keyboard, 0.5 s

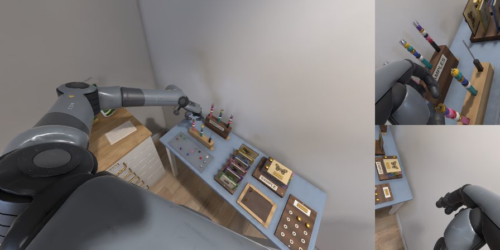R 708 197 -139, 1 96 -28, 13 28 95, 96, tips 17 -13 122, 29 106 123, 6 107 125, -18 107 121. L 39 602 497, 0 100 1, -99 0 -13, 10, tips 17 -27 108, 25 -64 109, 6 -44 69, -13 -41 61. Base. Head 22 53. Camera 1558, 0 80 60, 100 0 0

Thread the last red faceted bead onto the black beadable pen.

L> d7 r15 s27 thumb 0 -1 0 middle 0 1 4 ring 0 1 3
